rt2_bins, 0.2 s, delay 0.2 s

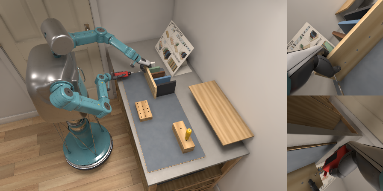R 443 175 69, 100 3 -7, -6 86 -50, 36, tips 8 20 123, 23 69 125, 4 73 126. L 622 147 90, 6 0 -100, -99 9 -6, 9, tips 18 -41 122, 22 -65 127, 5 -64 127. Base. Camera 302 -980 1219, 16 61 -78, 97 -26 0

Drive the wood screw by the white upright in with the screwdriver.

0 128 126 128 128 128 131 200 128 128 128 128 129 128 128 128 128 128 128 128 128 128 128 255 128 128 128 128 128 128 128 128 128 128 128 128
